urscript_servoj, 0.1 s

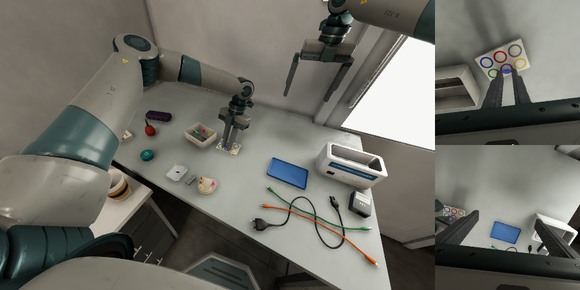R joints 113 17 -100 61 -70 98 -136, 725 -127 1059, 0 0 -100, 0 -100 0, 128. L joints 105 20 -119 87 116 -81 34, 596 131 829, -26 11 -96, -39 -92 0, 20. Torso joints 590. Camera 134 25 1317, 67 22 -71, 31 -95 0
servoj([1.9691, 0.2987, -1.7424, 1.0703, -1.2154, 1.7088, -2.3786]) # right
rq_move(0) # right
servoj([1.8337, 0.3496, -2.0754, 1.5119, 2.0320, -1.4196, 0.6006]) # left
rq_move(216) # left
set_torso([0.590])

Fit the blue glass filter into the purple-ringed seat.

servoj([1.8312, 0.3539, -2.0799, 1.5217, 2.0257, -1.4098, 0.6038]) # left
rq_move(219) # left
